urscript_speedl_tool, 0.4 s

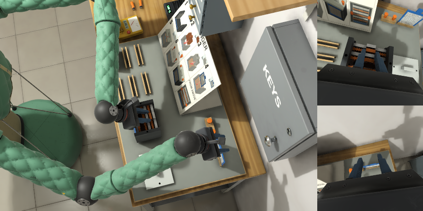R 199 1292 308, 68 72 17, 24 0 -97, 43. L -95 1368 443, 65 74 16, 23 0 -97, 27. Camera 1499, -3 94 34, 100 3 0

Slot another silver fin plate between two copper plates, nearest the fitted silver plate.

speedl(in_tool([0.000, 0.000, 0.001, 0.00, 0.00, 0.00]), a=5) # right
rq_move(156) # right
speedl(in_tool([0.004, 0.001, -0.001, -0.01, -0.01, -0.01]), a=5) # left
rq_move(157) # left
